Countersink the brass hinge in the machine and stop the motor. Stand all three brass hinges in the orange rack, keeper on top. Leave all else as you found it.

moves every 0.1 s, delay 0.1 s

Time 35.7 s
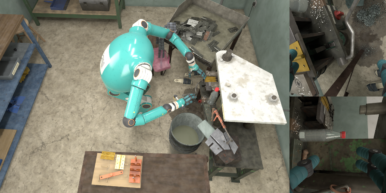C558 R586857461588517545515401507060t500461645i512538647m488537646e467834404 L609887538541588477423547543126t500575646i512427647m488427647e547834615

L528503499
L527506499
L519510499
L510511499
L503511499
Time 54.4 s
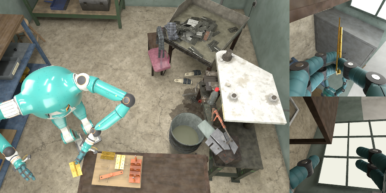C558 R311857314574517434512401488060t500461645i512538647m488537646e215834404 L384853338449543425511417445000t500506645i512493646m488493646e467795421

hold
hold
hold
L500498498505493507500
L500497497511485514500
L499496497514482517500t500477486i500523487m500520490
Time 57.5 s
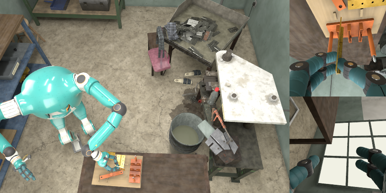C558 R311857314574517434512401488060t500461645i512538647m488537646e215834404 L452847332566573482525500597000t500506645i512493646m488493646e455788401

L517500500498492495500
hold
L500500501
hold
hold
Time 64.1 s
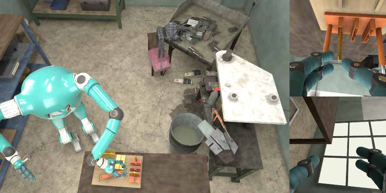C558 R311857314574517434512401488060t500461645i512538647m488537646e215834404 L460856327575565488511505599012t500515645i512486646m488486647e450795396

L493494501
hold
hold
hold
Lt500503502i500497501m500497501
Lt500516505i500484504m500484504
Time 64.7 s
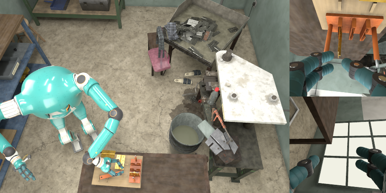C558 R311857314574517434512401488060t500461645i512538647m488537646e215834404 L457853328575565489511505599012t500515645i512486646m488486647e449794395

Lt500536506i500464505m500464505
Lt500551500i500455501m500455501
Lt500543495i500457496m500457496
Li500472495m500472495
Lt500511496i500486496m500486496
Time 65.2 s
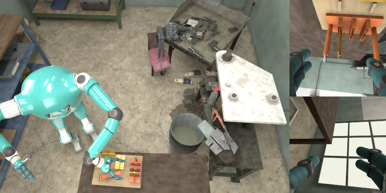C558 R311857314574517434512401488060t500461645i512538647m488537646e215834404 L457853328575565489511505599107t500565649i512440650m488440651e449794395

hold
hold
hold
L497505505499494508500t500492500i500507500m500507500
L495510509498488516500t500487500i500512500m500512500
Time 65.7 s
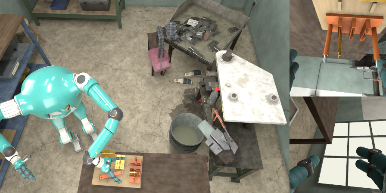C558 R311857314574517434512401488060t500461645i512538647m488537646e215834404 L456853328575565489511505599126t500575645i512426647m488426647e449794395

L494512511497485520500t500488500i500511500m500511500
L493513512497483522500t500491500i500511500m500510500
L492514514497480524500t500494500i500511500m500511500
L492515515496477526500t500494500i500511500m500511500e512508515
L492515515495473526500t500494500i500511500m500510500
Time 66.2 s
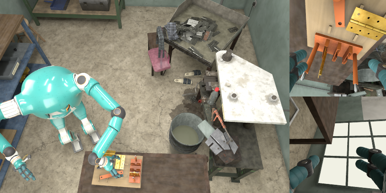C558 R311857314574517434512401488060t500461645i512538647m488537646e215834404 L452860334547588503478509597098t500559646i512444647m488443647e453798400

L492514515495470525500t500493500i500511496m500511497
L493514515496469522500t500493500i500511492m500511493
L496512513497468519500t500492500i500513486m500512487
L499510511498469514500t500491497i500512488m500512487
L501508510499470510500t500491493i500511492m500511491e509506516
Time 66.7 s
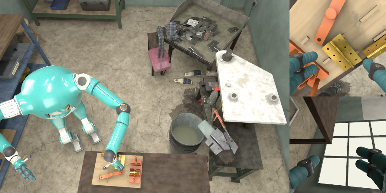C558 R311857314574517434512401488060t500461645i512538647m488537646e215834404 L447868342501600507427496568069t500549646i512463639m488462640e460805410

L502506508500473506500t500491490i500510497m500510496e507503513
L503505506501476503500t500488487i500510499m500509499e505503510
L503504505501479501500t500490490i500506499m500506499e504502508
L503503504501481500500t500492494i500505499m500506499
L504502504501483499500t500495498i500504500m500505500
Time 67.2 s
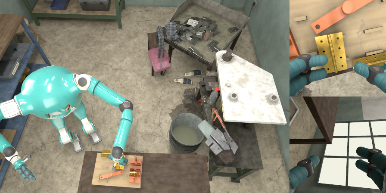C558 R311857314574517434512401488060t500461645i512538647m488537646e215834404 L447871346488599504404487525036t500531631i512479631m488477631e463807417

L504503504501486498500t500495500m500504500
L502501502500492499500t500494500
Lt500493500i500501500
Lm500501500
Lt500498500
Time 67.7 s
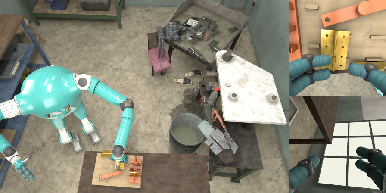C558 R311857314574517434512401488060t500461645i512538647m488537646e215834404 L449872348489599502401489505023t500522629i512483631m488482631e464808419

L500503500t500498499i500503499m500503499
L501515500500501500500t500499500i500501500m500501500
L501528501500502500500t500496498i500504498m500503498
L501532502t500499500i500499500m500499500
L501529501499501500500
